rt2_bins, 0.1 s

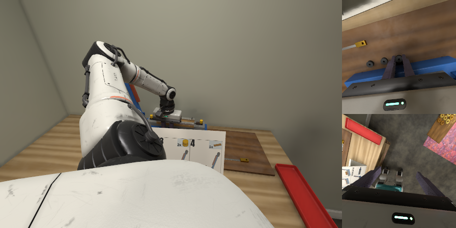R 435 -72 460, 0 0 -100, 0 -100 0, 128. L 180 689 35, 0 0 -100, -91 42 0, 23. Base. Head 80 32. Camera 86 88 565, 15 83 -53, 98 -18 0

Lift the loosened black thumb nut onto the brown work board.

0 128 128 128 128 128 128 0 128 128 126 128 128 127 176 128 128 128 128 128
